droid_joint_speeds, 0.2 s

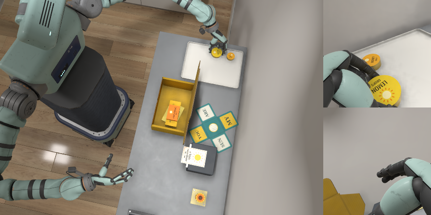R joints 13 82 -8 115 8 17 136, 507 -262 236, 19 97 -13, 95 -15 27, 81, tips 13 -10 103, 18 89 104, 3 90 105. L joints 50 72 -48 67 118 -38 23, 634 427 16, 14 -52 -84, -97 -25 0, 32, tips 13 -8 105, 13 -68 106, 5 -37 60. Torso joints 196. Base. Camera 681 -267 1280, -12 24 -96, 89 45 0

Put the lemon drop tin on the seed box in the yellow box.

[0.00, 0.00, 0.00, 0.00, 0.00, 0.00, 0.00, 0.00, 0.000, 0.000, 0.000, 0.000, 0.000, 0.000, 0.000, 0.000, 0.000, 0.05, 0.10, 0.00, 0.09, 0.00, -0.06, 0.12, 0.79, 0.000, -0.008, -0.005, 0.004, 0.004, -0.005, 0.000, 0.000, -0.009, 0.000, 0.000, 0.000, 0.00]
